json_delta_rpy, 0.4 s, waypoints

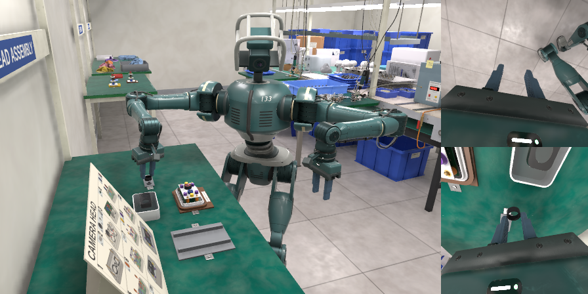R 437 -316 886, -12 -22 -97, 88 -47 -1, 27. L 378 319 897, -1 1 -100, -73 -69 0, 45. Base. Camera 1410 350 1434, -87 -33 -36, -35 94 0

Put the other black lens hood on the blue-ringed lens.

{"right": {"position": {"x": 3.9, "y": 122.6, "z": 10.2}, "rotation": {"roll": -1.2, "pitch": 1.0, "yaw": -15.4}, "grip": 0.23}, "left": {"position": {"x": 0.1, "y": 0.1, "z": -0.3}}}
